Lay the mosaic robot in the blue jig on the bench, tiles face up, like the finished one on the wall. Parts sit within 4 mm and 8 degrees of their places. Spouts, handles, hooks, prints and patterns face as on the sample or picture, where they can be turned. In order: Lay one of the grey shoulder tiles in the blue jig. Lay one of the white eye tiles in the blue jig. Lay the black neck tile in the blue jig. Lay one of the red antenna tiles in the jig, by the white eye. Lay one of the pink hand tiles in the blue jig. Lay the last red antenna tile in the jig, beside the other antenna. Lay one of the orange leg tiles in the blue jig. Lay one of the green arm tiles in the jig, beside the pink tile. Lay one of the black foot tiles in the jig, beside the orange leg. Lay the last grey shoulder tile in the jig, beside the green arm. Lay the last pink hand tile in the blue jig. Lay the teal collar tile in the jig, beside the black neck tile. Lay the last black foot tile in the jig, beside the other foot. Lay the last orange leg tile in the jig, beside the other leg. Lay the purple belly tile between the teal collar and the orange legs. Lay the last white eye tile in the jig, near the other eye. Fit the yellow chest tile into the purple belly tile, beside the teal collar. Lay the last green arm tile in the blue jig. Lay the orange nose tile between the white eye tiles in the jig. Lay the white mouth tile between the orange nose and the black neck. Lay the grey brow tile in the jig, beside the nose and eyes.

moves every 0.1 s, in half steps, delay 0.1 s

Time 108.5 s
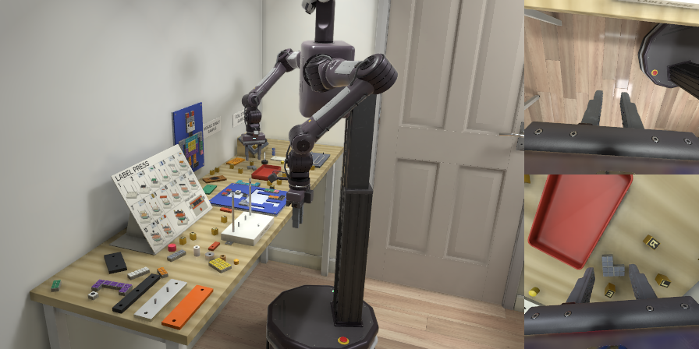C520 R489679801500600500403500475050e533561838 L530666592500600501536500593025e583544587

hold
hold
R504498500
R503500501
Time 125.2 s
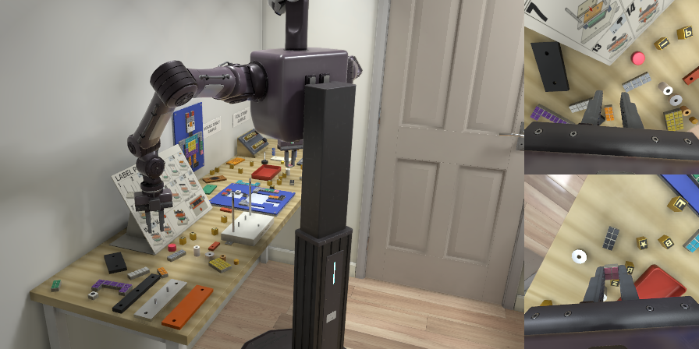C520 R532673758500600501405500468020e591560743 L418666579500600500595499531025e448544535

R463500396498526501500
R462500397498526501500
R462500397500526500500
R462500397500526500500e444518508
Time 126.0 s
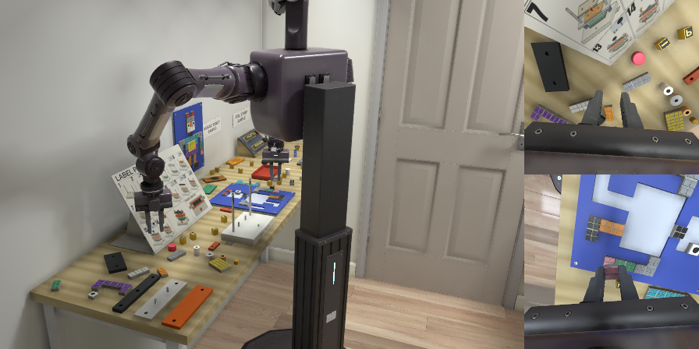C520 R514673712500600501400500506020e573568745 L418667579500600500595499531025e448544535

R464502400500526500500e412534485
R467504406500524500500e409532477
R470510415500522500500
R474518425500520500500
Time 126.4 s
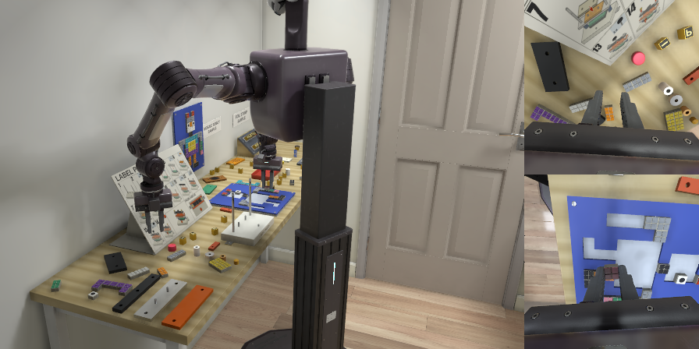C520 R506674690500600501403500524020e555576741 L418667579500600501595499531025e448544535

R479524438500516500500
R485528451500512500500
R490534468500508500500
R497536483
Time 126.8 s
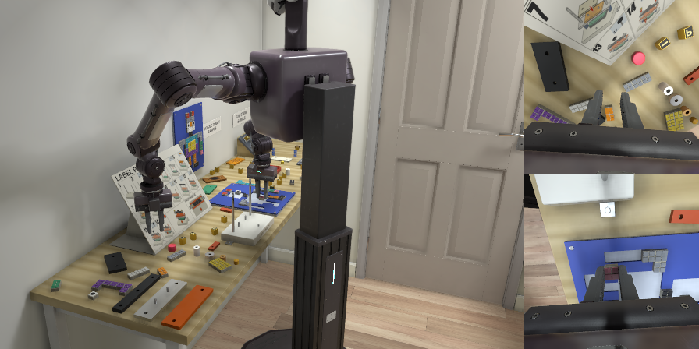C520 R501680677501600501406500535020e542585734 L418667579500600501595499531025e448544535

R501530495
R502522499499500503500
R503512501
hold
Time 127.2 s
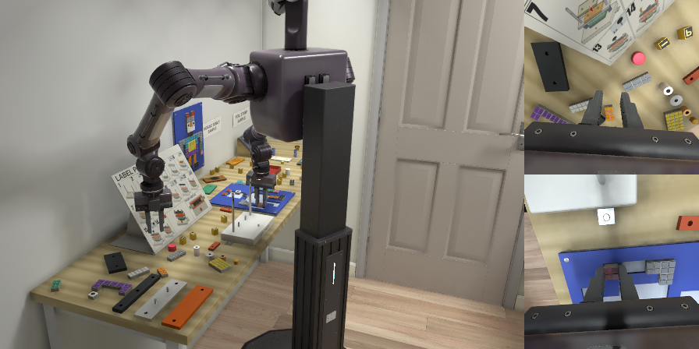C520 R500686676500600501407500536020e542589731 L418667579500600500595499531025e448544535

hold
R502498499
hold
R503504501
R503508501500502500500
R504508500
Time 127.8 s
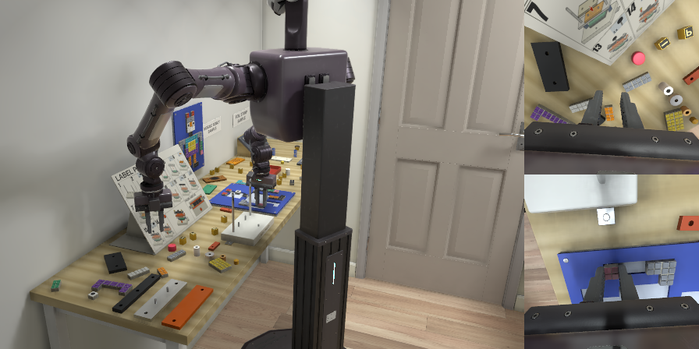C520 R500686676500600501407500536020e542589731 L418667579500600501595499531025e448544535

R503504498
R504502500
hold
hold
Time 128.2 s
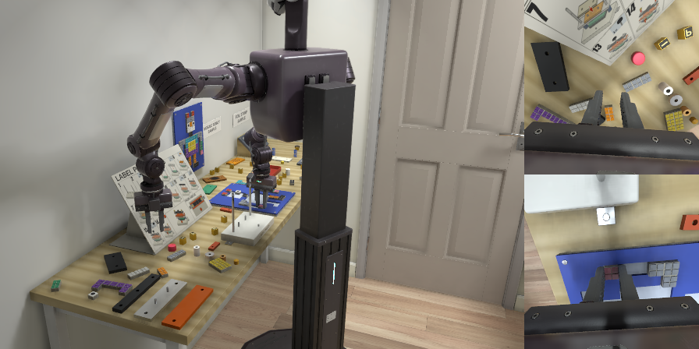C520 R501688676500600501407500537020e542590731 L418667579500600501595499531025e448544535

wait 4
R503500501
hold
hold
R503498501500500500510
R503498501500500500506
hold
hold
R502496499
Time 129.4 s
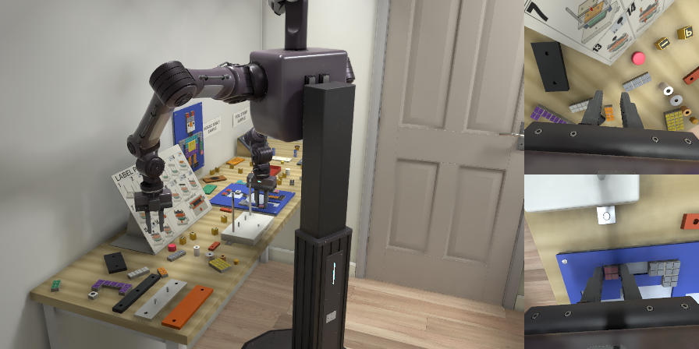C520 R501688676500600501407500537030e542590731 L418667579500600501595499531025e448544535

R502476499
R500456504
R493450532
R483452561500500500503
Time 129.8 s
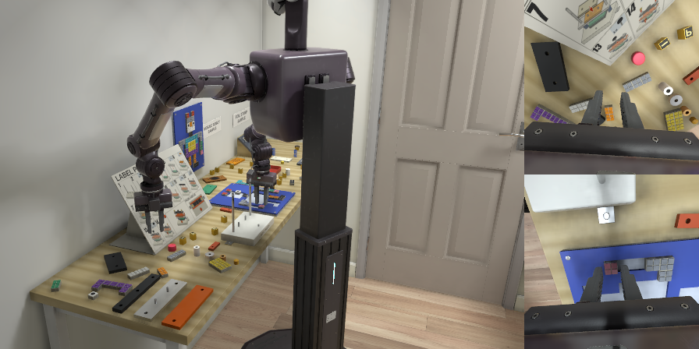C520 R501683677500600501407500537026e542588732 L418667579500600501595499531025e448544535

R477464582e517456525
R473480591
R472490594
R473496595
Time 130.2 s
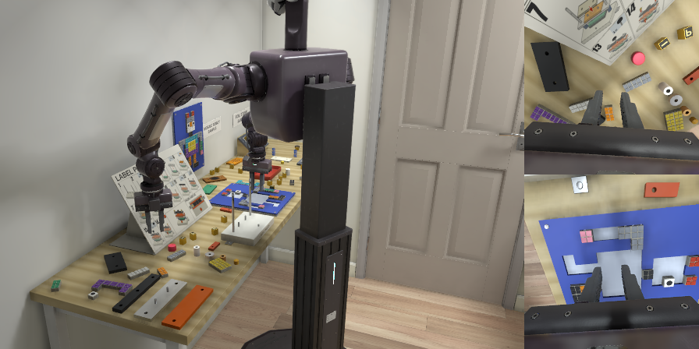C520 R495675694500600501407500537029e547579738 L418667579500600500595499531025e448544535

R471498596
R471498596500500500500
R471498596
R472500594e487482501
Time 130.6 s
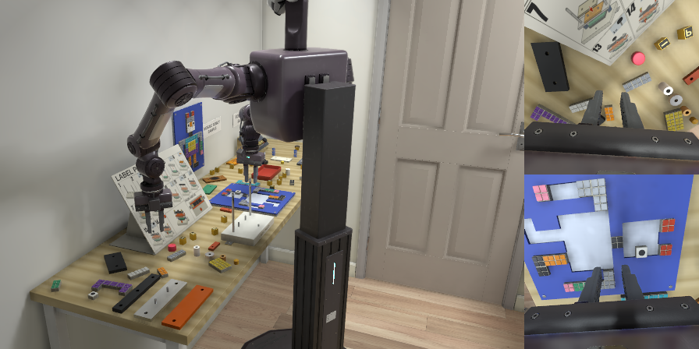C520 R488675718500600500407500537029e550574741 L418667579500600501595499531025e448544535

R470500595
R470502595
R474512593
R476520584
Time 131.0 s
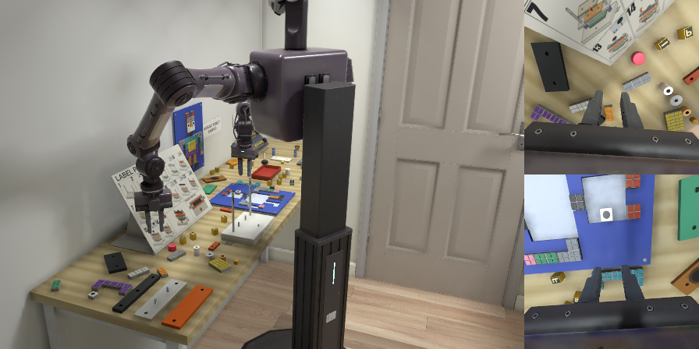C520 R480675739500600500407500537029e545572740 L418667579500600500595499531025e448544535

R481526570
R485526553
R494516529
R502504508
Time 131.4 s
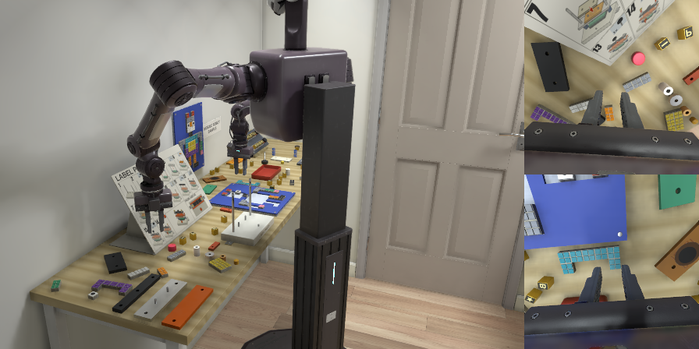C520 R476681753501600500407501537029e538575736 L418667579500600500595499531025e448544535

hold
hold
R502514499500498500500
R500528500500496500500
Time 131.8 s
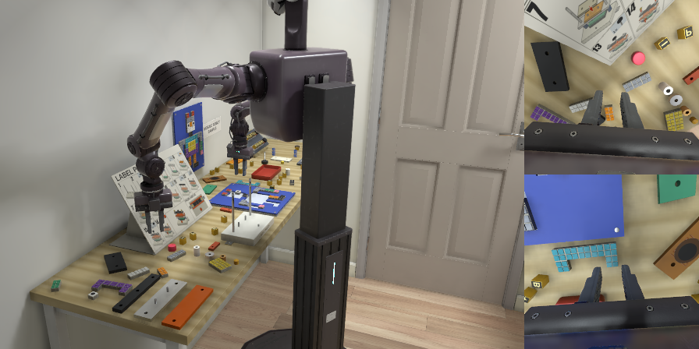C520 R476682753500600500407500537029e538576735 L418666579500600501595499531025e448544535

R502530499
R502524499
R503520498
R505514497
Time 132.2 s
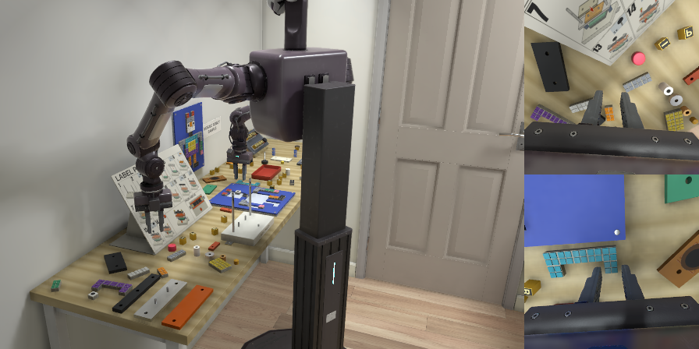C520 R476688754500600500406500535029e535579733 L418667579500600500595499531025e448544535

R504506500
hold
R502500499
R502500499500500500483
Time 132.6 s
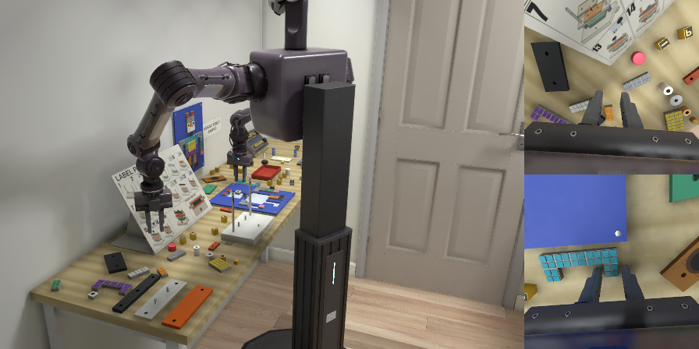C520 R476690753500600500406500535029e535580732 L418667579500600501595499531025e448544535

hold
hold
hold
hold
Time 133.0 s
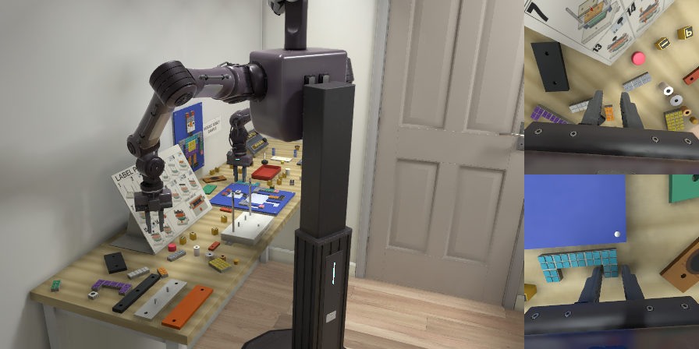C520 R476690753501600500406500535023e535580732 L418667579500600501595499531025e448544535

hold
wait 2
R504466500
R505438497500502500500
R511438487498514501500
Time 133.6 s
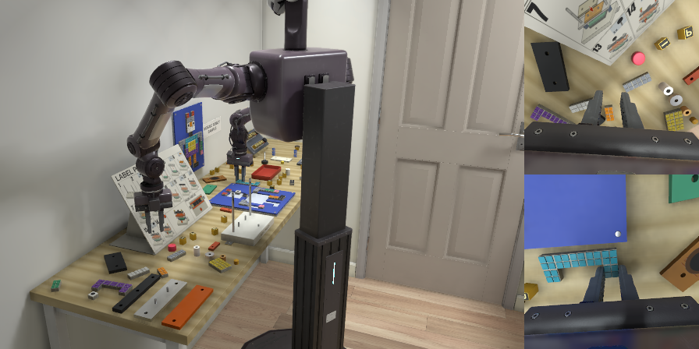C520 R476687753500600500406500535020e536578734 L418667579500600501595499531025e448544535

R517454474498526501500
R519468470500532500500e525486515
R518478468500534500500
R520482467500536500500
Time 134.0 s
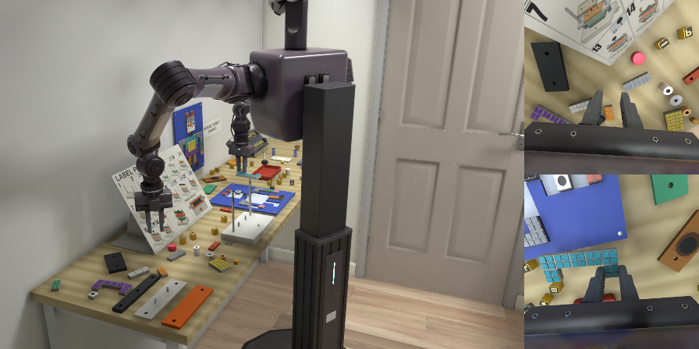C520 R478677749500600500414500550020e544573739 L418666579500600501595499531025e448544535

R522486466500538500500
R522490466499536498500
R522492466499536498500
R520494467498536501500
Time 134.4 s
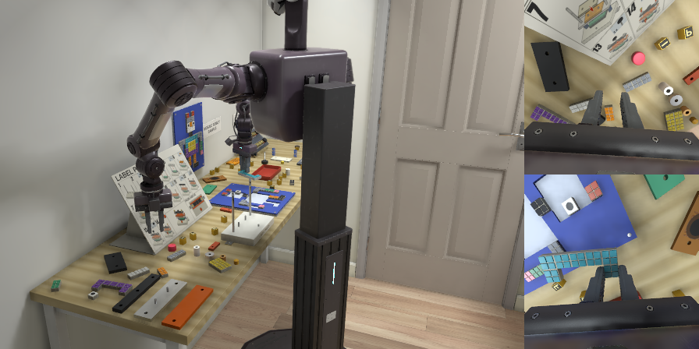C520 R482674742500600501431500572020e550574741 L418667579500600501595499531025e448544535

R520496467498536501500
R520498467500536500500
R520498467500536500500
R523498468500536500500
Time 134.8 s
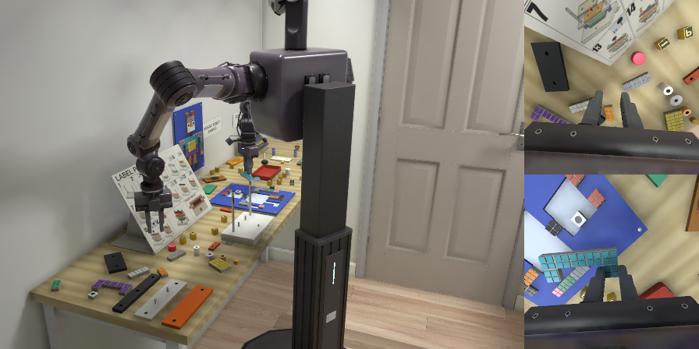C520 R486673734500600500454500589020e554576741 L418667579500600501595499531025e448544535

R520500467500536500500
R520502467499536498500
R520502467497536499500e509508499
R520504467498536501500e511508498
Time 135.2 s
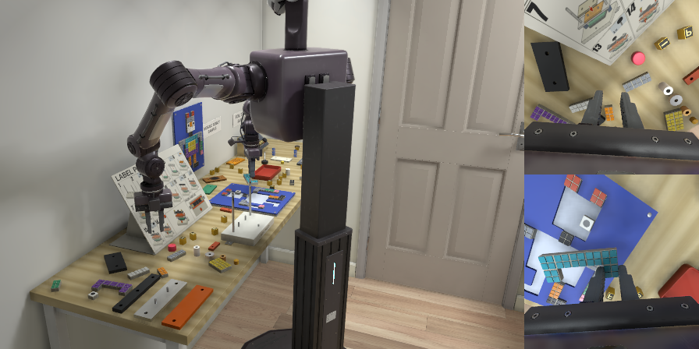C520 R490673727501600500480500598020e558579741 L418667579500600501595499531025e448544535

R520508467500536500500
R521510469500534500500
R519512470500532500500
R517512474500530500500
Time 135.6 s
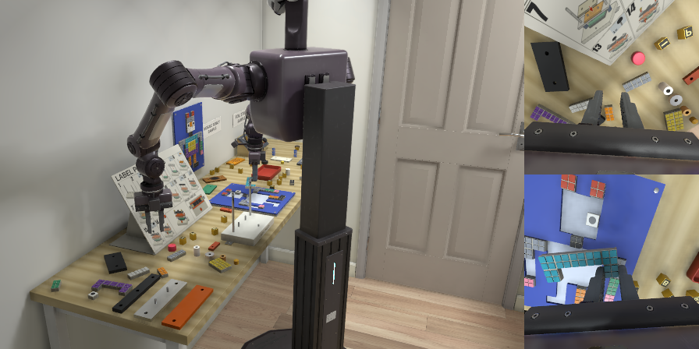C520 R494675720501600500507500600020e561582740 L418667579500600501595499531025e448544535

R515512475500526500500
R513512478498522501500
R512512481498520501500
R511518487500516500500
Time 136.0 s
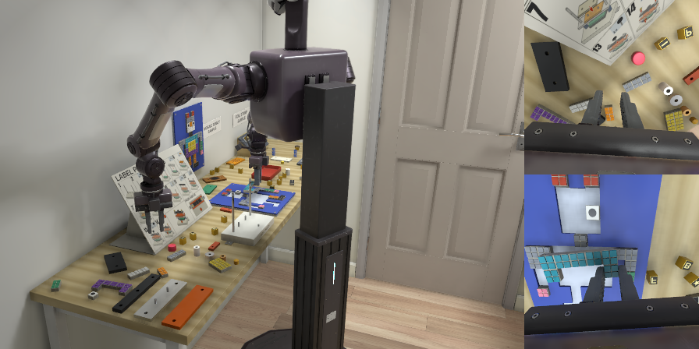C520 R497678715501600499528500596020e563586739 L418667579500600501595499531025e448544535

R508524490500512500500
R506522494
R504518495501502502500
R502510499
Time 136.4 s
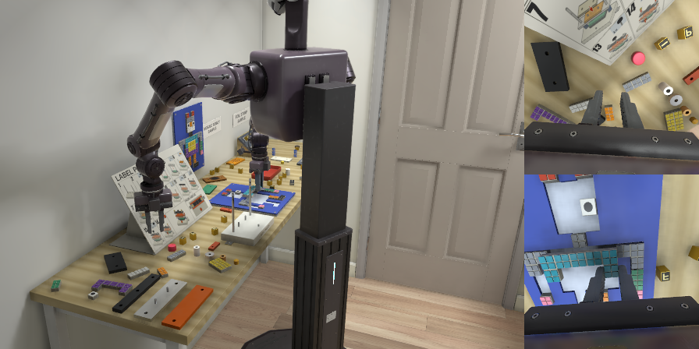C520 R498683712501600499537501593020e563588737 L418667579500600501595499531025e448544535

hold
hold
hold
R503500498
R505502497
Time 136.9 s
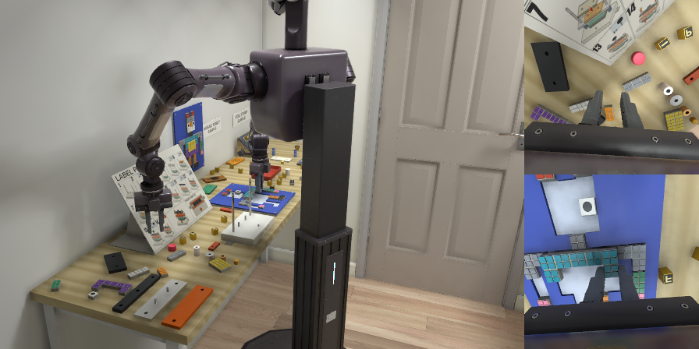C520 R498684712500600500537500593020e563589737 L418667579500600501595499531025e448544535

R506504499
R504508500
R502510499
R502508499
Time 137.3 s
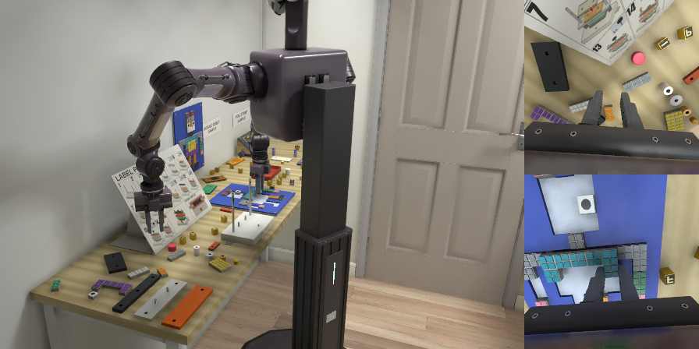C520 R499686712500600500537500593020e564590737 L418667579500600501595499531025e448544535

R503506501
R503506501
R500506500
R498504501
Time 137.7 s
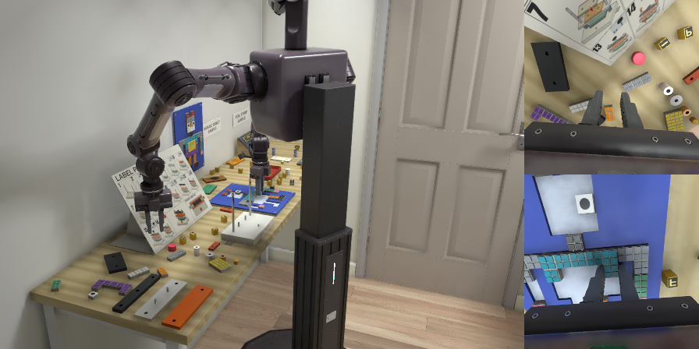C520 R499688712500600500537500593020e563590736 L418667579500600501595499531025e448544535

hold
R503500501500500500500
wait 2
R503500501500500500510
R503500501500500500506
hold
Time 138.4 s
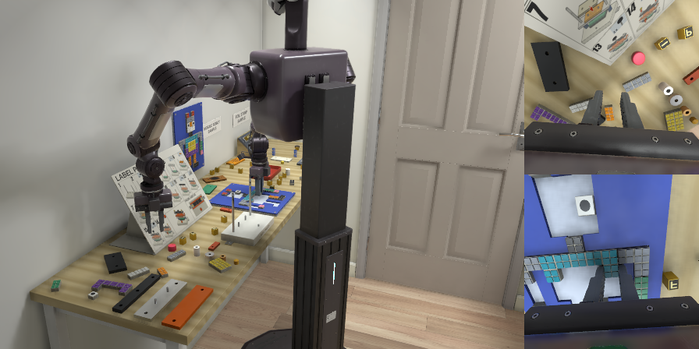C520 R498688712500600499537500593020e563591736 L418667579500600501595499531025e448544535

hold
R503486498
R503464498e497482511
R513450511500498500500
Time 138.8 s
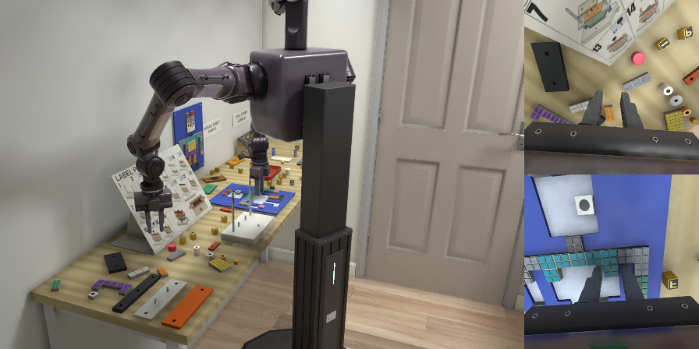C520 R498687712500600500537500593026e563590736 L418667579500600500595499531025e448544535

R534450533500492500500
R552460553500488500525
R563472563500486500500
R568484567500486500500
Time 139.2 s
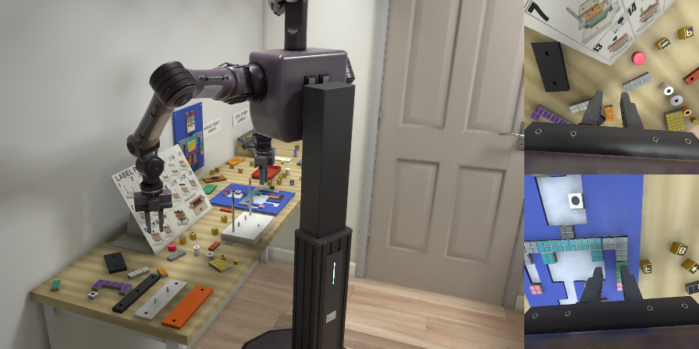C520 R504677719500600500532500595026e571583740 L418667579500600501595499531025e448544535

R565492570500486500500
R564498569500486500500
R567500569500486500500e558468496
R566508568500486500500
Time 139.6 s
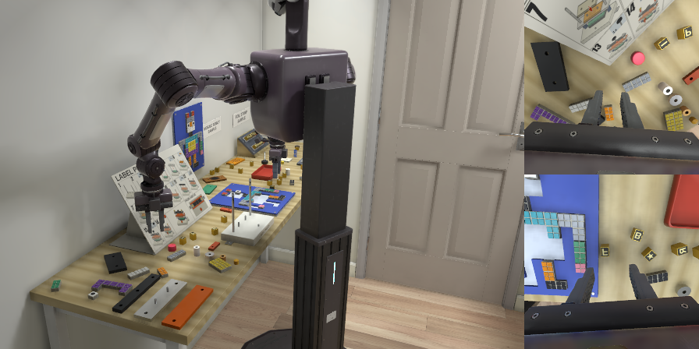C520 R519675734500600500521500598051e587577740 L418666579500600500595499531025e448544535

R563518563501486502500
R556526555501488502500
R546528545500490500500
R531522528500494500500
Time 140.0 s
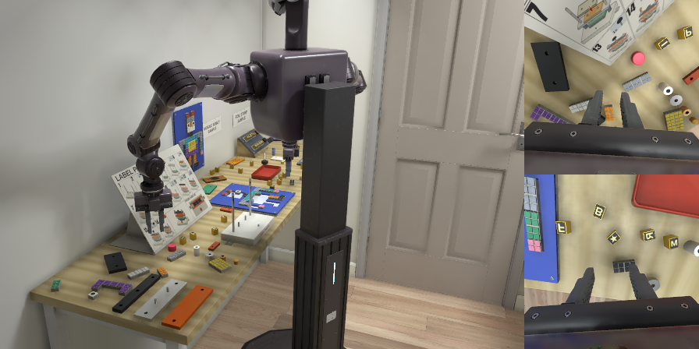C520 R533679750500600500510500599051e597573738 L418666579500600500595500531025e448544535

R513510511
hold
R501498497502500499500
hold
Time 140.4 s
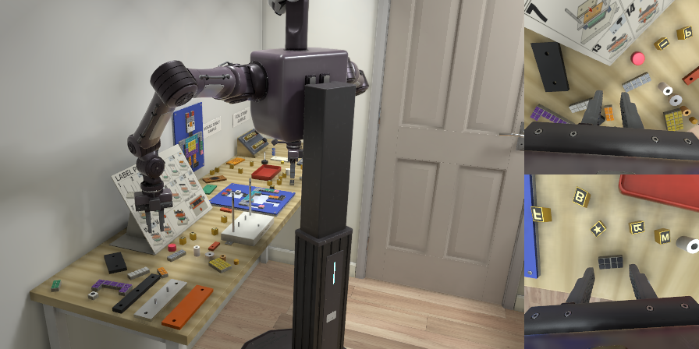C520 R536681752500600500509500600051e598573738 L418666579500600500595500531025e448544535

hold
hold
R500514500
R502528499
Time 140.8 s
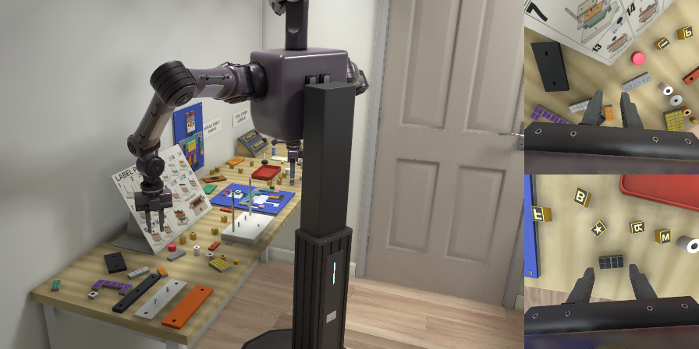C520 R536681752500600500508500600051e598573738 L418666579500600500595499531025e448544535

R503530498
R502526499
R502520499
R502514499
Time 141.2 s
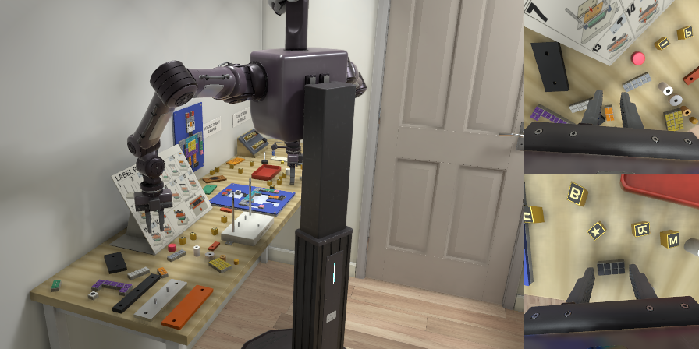C520 R536688752500600500508500600051e596576738 L418666579500600500595499531025e448544535

R502508499
R502502499
hold
R502498499500500500483
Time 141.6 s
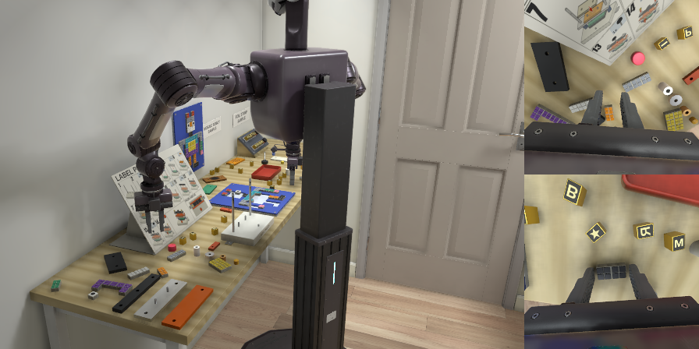C520 R536690752500600500508500600051e595577738 L418666579500600500595499531025e448544535

hold
hold
hold
hold
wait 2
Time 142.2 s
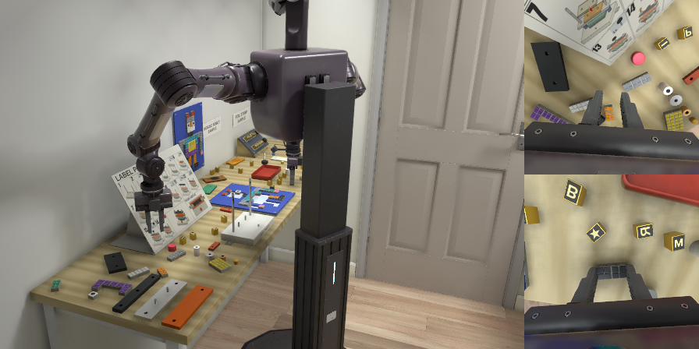C520 R536690752500600500508500600041e595577738 L418666579500600500595500531025e448544535

hold
R502468499500500500490
R501438495
R493432469500504500500
R485440439500508500500e510482501
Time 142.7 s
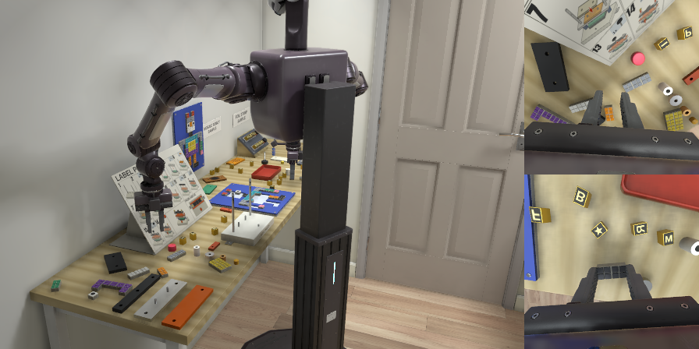C520 R535681751500600500509500600041e597574738 L418666579500600500595500531025e448544535

R478458416500510500500e498490504
R472476403498512501500
R469490397500512500500
R471496396500512500500
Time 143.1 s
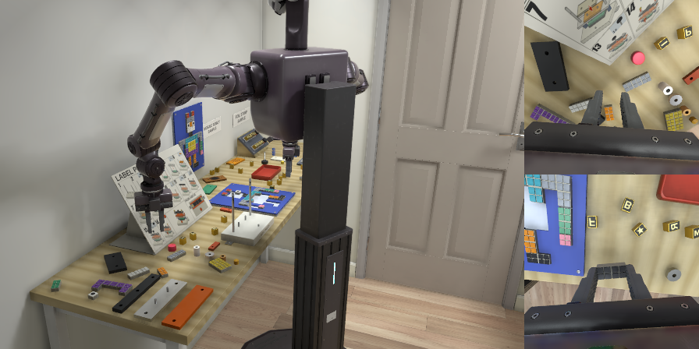C520 R530673732500600500517500599041e598573738 L418667579500600500595499531025e448544535

R472498395500512500500
R473500397497512499500
R474502402498512501500e437534503
R474504406500512500500e424526506
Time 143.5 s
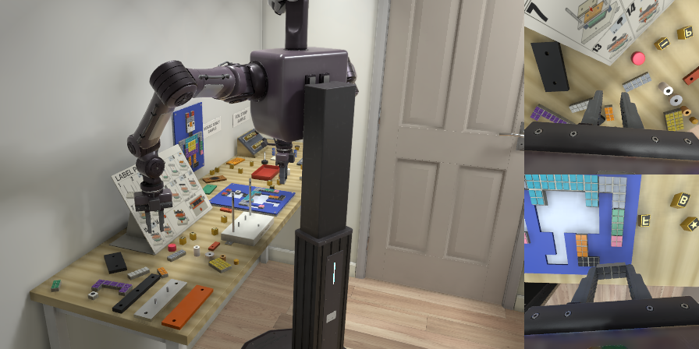C520 R523673709500600500526500597041e588580739 L418667579500600500595499531025e448544535

R478512416500510500500e419522502
R481520425500510500500e430528493
R485524439498508501500e449534484
R489528451498506501500e462532483
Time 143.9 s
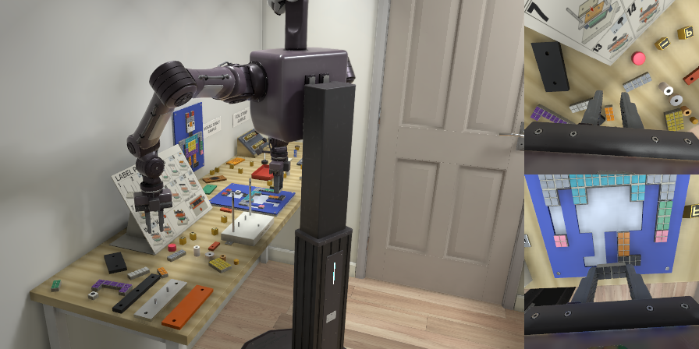C520 R517677690500600500534500594041e569588738 L418667579500600501595499531025e448544535

R493534469500504500500
R498536485500502500500
R501530495
R503520498
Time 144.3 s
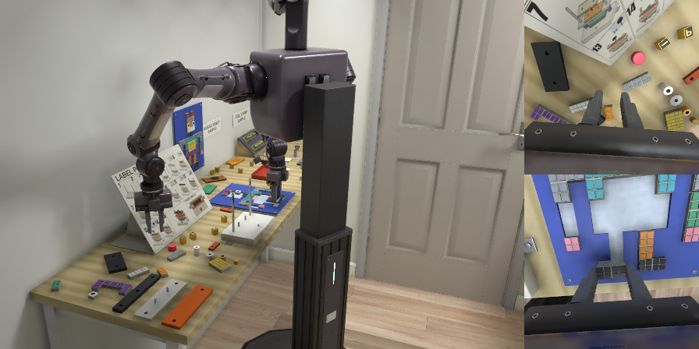C520 R516685685501600500536500593041e566593735 L418667579500600501595499531025e448544535

R503510501
hold
hold
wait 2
R503502498
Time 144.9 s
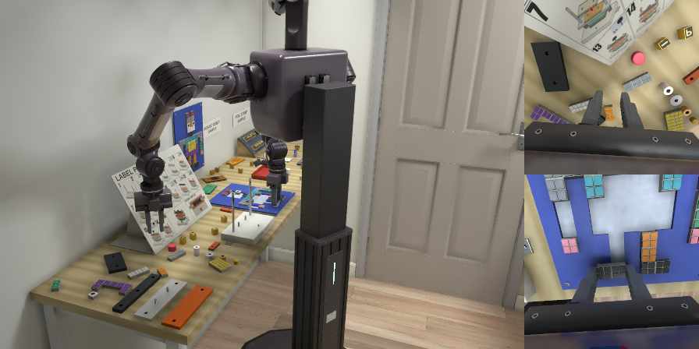C520 R516686685500600500536500593041e566593735 L418667579500600501595499531025e448544535

R503506498500502500500
R503508501
R503506501
R503506501
